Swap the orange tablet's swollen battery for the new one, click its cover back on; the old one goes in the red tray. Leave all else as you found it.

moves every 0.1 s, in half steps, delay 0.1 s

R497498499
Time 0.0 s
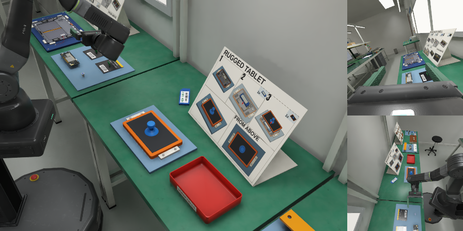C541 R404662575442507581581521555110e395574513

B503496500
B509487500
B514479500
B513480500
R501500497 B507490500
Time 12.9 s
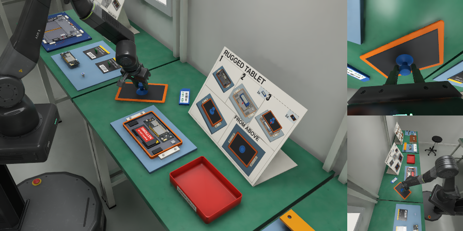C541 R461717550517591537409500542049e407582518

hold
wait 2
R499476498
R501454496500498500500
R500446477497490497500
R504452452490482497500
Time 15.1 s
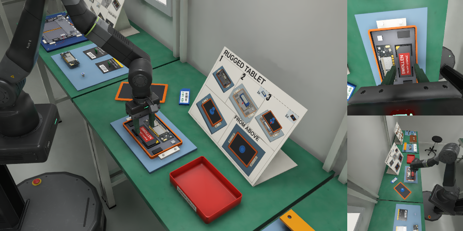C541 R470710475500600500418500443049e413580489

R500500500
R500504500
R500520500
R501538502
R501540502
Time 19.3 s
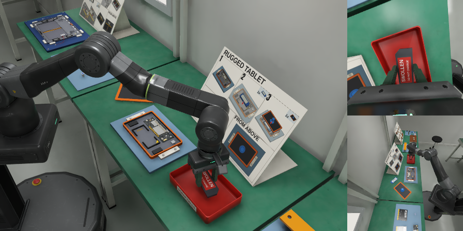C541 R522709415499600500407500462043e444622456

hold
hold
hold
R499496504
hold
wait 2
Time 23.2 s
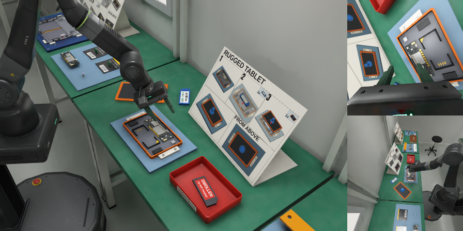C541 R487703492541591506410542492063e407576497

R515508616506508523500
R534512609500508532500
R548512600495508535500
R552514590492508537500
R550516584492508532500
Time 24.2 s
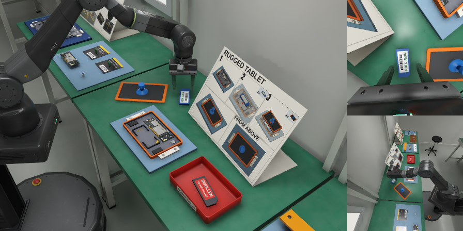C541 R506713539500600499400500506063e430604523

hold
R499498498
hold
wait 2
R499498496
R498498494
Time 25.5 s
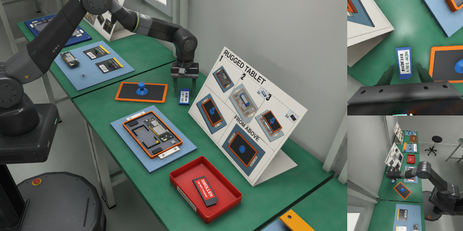C541 R507719540499600499400499506063e433608523

R498532501
R497516499
hold
R499498498
R499498498500500500460
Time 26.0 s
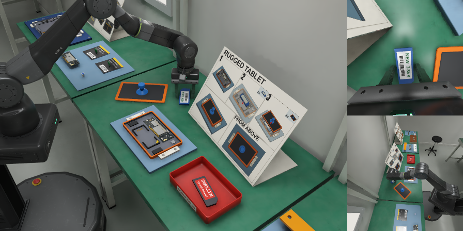C541 R507723540500600500400500506056e434610524

R499498498500500500460
R497498499500500500490
R497498499500500500490
R497498499500500500490
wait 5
R499478498
R497456497500502500500
R490438489502514499500
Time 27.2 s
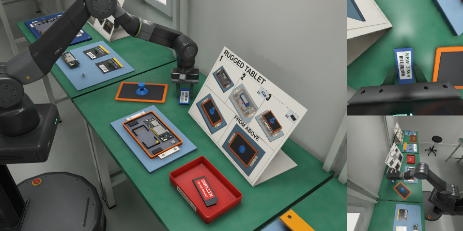C541 R507720540499600499400499506043e433608523

R478432478501528497500
R467442467502542495500
R460460459506552492500
R458474453507558489500
R458480453510560486500
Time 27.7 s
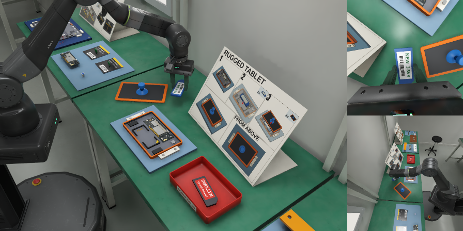C541 R500707532505600502409504541043e422592516

R458484453513560483500
R458486451515560482500
R459488449516560486500
R463488447519560489500
R464492445520562495500
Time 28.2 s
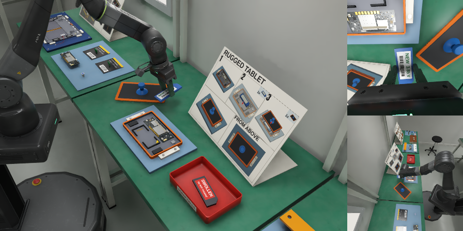C541 R488703519523597508448505585043e409579507

R463496441516564503500
R466502438512562511500
R468504437512562515500
R469506437507562521500
R471508436503562522500
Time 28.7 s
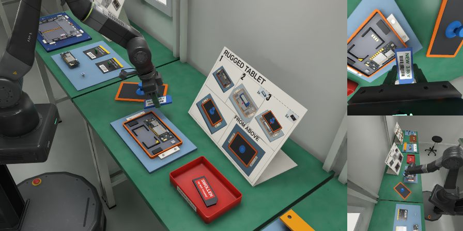C541 R479703502521598507507491599043e407576499

R475510435502560523500
R477510434501558521500
R478512438500558517500
R480516441498556513500
R481522445497550510500
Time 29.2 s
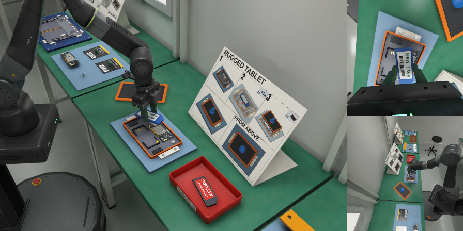C541 R473707484504600502561496579043e411579492

R485528452498544507500
R489532468499530503500
R495532485500514500500
R496520495500506500500
hold
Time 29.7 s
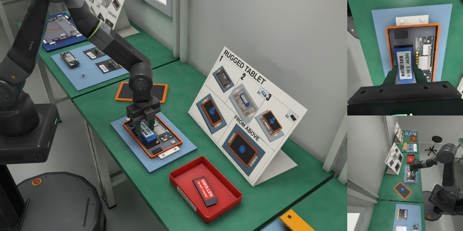C541 R470715475500600501582500558043e417583489

hold
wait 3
R499498503
hold
hold
hold
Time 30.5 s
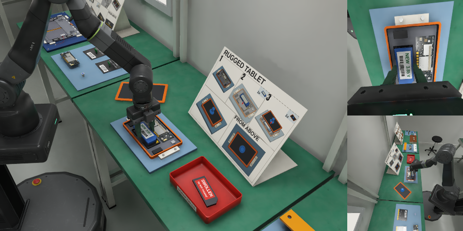C541 R470716475500600500582500557043e417583489

R497506499
R496514499
R496514499
R498508501
R500508500
R498508501
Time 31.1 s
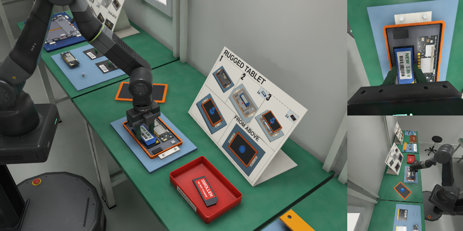C541 R470719475500600501582500557043e419584489

R498504501
hold
R498502501
hold
R498502501499500498514
R498502501499500498505
R498500501
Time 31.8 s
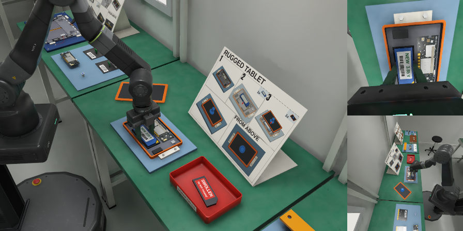C541 R470719475500600501582499557049e419584489

hold
hold
hold
R498498501500500500500
hold
hold
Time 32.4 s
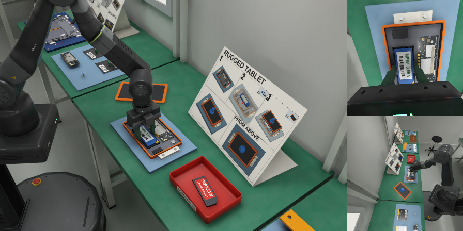C541 R470719475500600501582500557048e419584489

hold
R497482499
R497464503500498500500
R496452518503484497500
R492450539505468496500
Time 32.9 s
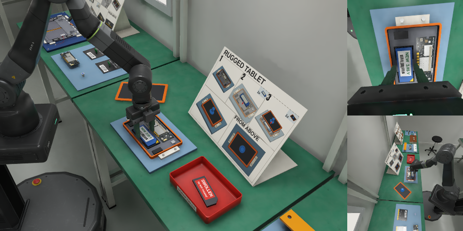C541 R470713477501600502579498562048e414581489

R489460553507456495500
R488472562508448493500
R487480566509442490500
R486484569509440488500
R486488569509440488500
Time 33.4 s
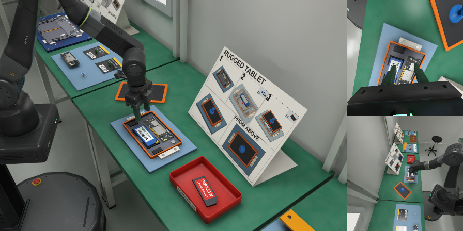C541 R467705494506599510539488592048e405575495

R485492571508440487500
R485494573507440485500
R485492573507438483500
R485492573504438482500
R485494571504440482500
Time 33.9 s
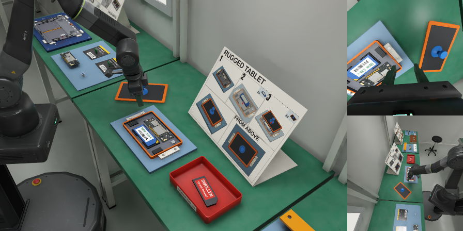C541 R463704514511597521479482596048e400573501

R486494570505440479500
R488494570505442479500
R488496570503444478500
R488498568501446478500
R486502564501450478500
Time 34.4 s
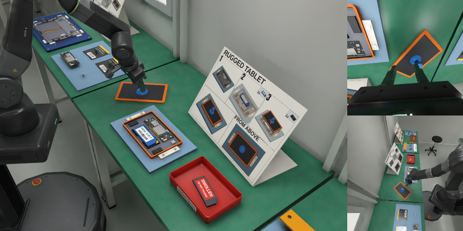C541 R460703534516594531429490569048e396572507

R491506558501454478500
R495510546501466485500
R499514532501480491500
R499510515501490496500
hold
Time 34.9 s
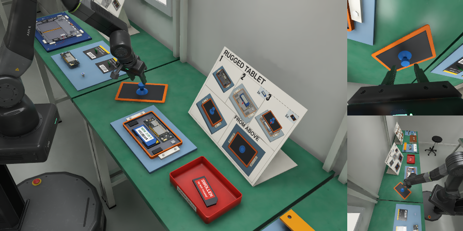C541 R459706545519592536412500547048e398574512

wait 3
R499498498
hold
hold
R501514504
R505530509
R507538514
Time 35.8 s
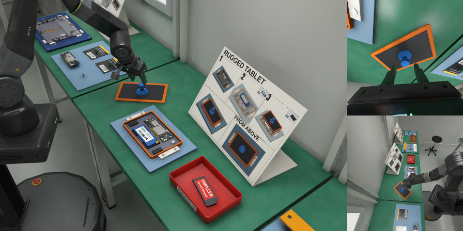C541 R460708546519591536412499547048e401576514

R507540514499500498500
R504534511
R503524508
R501510504
hold
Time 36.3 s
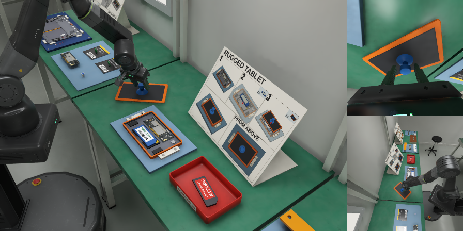C541 R462717549519591536412500547048e407581518

hold
R497498499502500499460
R497498499500500500460
R499498498500500500460
hold
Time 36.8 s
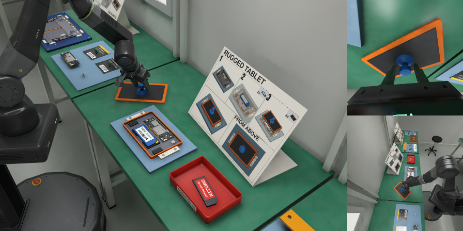C541 R462717549519591536412500547048e406581518

hold
R497498499500500500469
hold
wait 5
R499476498
R499454496500502500500
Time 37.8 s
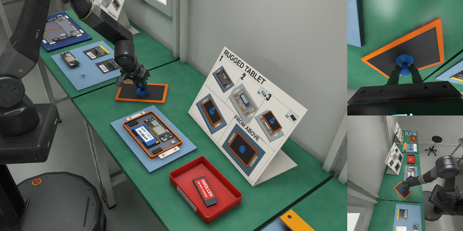C541 R462717549519591536412500547029e405580518

R501444478500508500500
R508444455498514501500
R516454425497526503500
R521470402497536503500
R524484386496540501500
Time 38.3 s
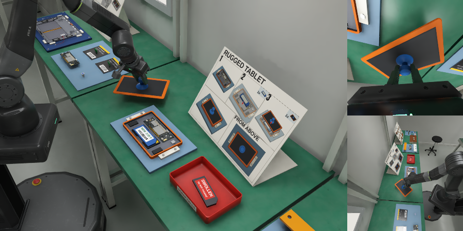C541 R464703537523592531420499560029e397573507

R526494379496542501500
R527498376497544499500
R526500374499546498500
R523502378499544498500
R523506384499540496500
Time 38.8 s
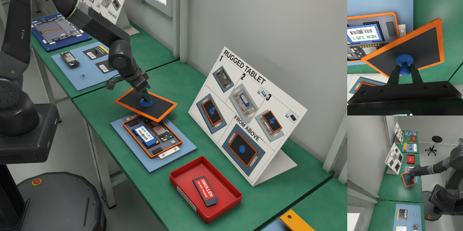C541 R471702504533593519451500587029e399572495

R523512395501538496500
R518518407501534496500
R513522434501524496500
R506524464499512498500
R503516484499506498500
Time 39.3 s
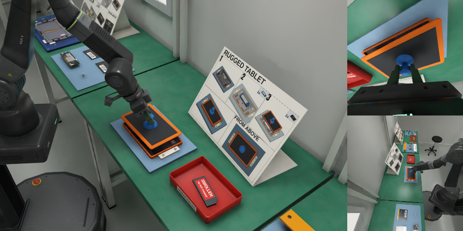C541 R476707480540591509478500598029e406575488

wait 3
R498498501
hold
hold
R497498503
hold
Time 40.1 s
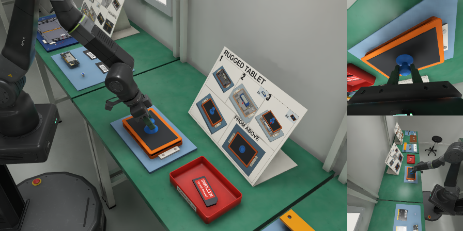C541 R477708479540591508480500598029e406575488

R498498501
hold
hold
R500506500
R500514500500498500500
R500516500
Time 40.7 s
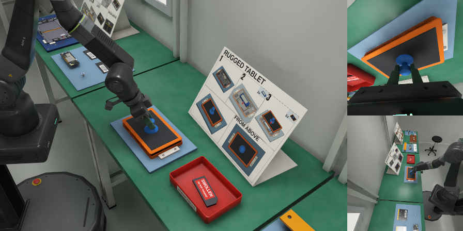C541 R477709479540591508479500598029e408576488

R498512501
R498512501
R499512498
hold
hold
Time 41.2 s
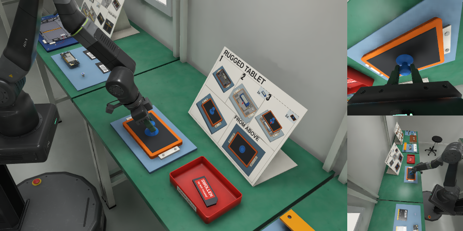C541 R477711479540591509479500598029e410577488

R497504499
R497496499
hold
hold
R497496499498500501540
R497496499498500501540
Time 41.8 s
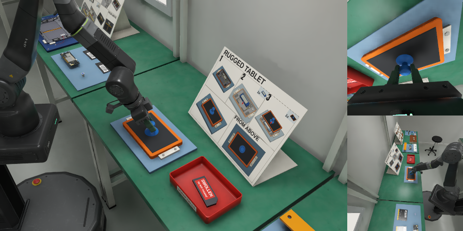C541 R477711479540591509479500598029e409577488

R497496499500500500540
R497496499500500500531
hold
hold
R496498501
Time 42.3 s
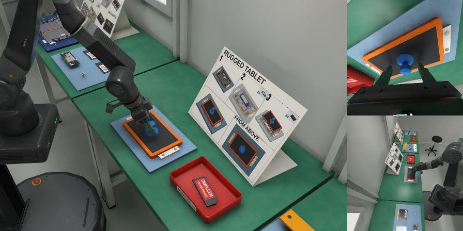C541 R477711479540591509479500598070e409577488

R491484499
R484464497
R473442495
R466426493
R463422492
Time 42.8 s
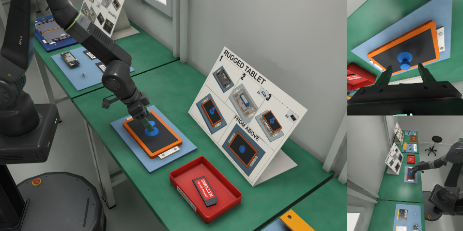C541 R473702478540591509479500598070e396570487

R466426493
R475442494
R484462497
R491484499
hold
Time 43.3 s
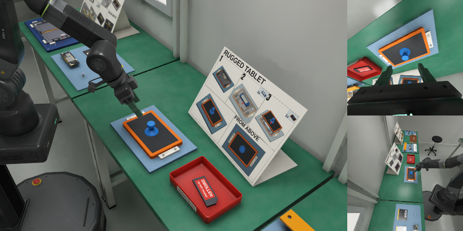C541 R466686477540591509479500598070e381564487

R500500500
hold
hold
hold
hold
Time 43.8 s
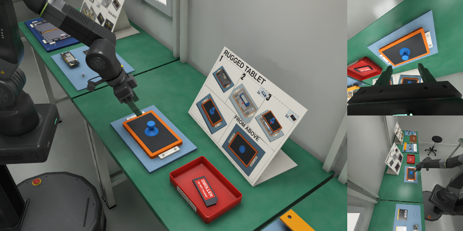C541 R466686477540591509479500598070e381564487

hold
hold
hold
hold
hold
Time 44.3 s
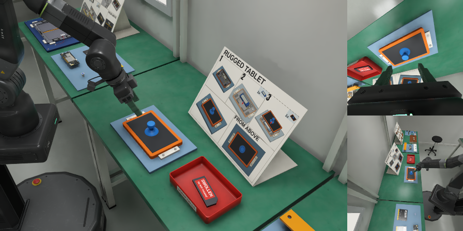C541 R466686477540591509479500598070e381564487

done
